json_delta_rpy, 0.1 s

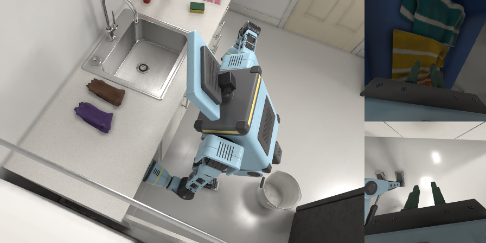R 171 -414 555, 2 1 -100, 17 -98 0, 30. L 578 338 600, 54 1 -84, 84 -8 54, 26. Base. Camera 199 672 2173, 7 -43 -90, -95 -31 7

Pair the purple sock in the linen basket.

{"left": {"position": {"x": -0.7, "y": -0.9, "z": 7.6}, "rotation": {"roll": -0.1, "pitch": -3.2, "yaw": -0.1}, "grip": 0.28}}
